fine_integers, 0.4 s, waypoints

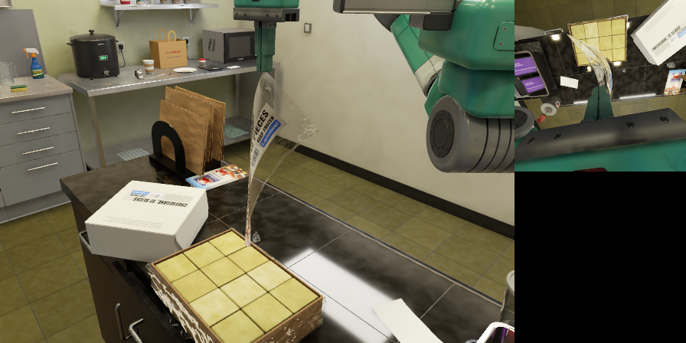R 326 -147 522, -1 2 -100, 74 -67 -2, 1. Base. Camera 323 549 641, 2 -90 -43, -100 -3 1
32562,-14715,52164,-28507,-12682,-49,57,0,0,0

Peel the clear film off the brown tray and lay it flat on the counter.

31658,-19403,51960,-29473,-5830,172,16,-9,-12,-1
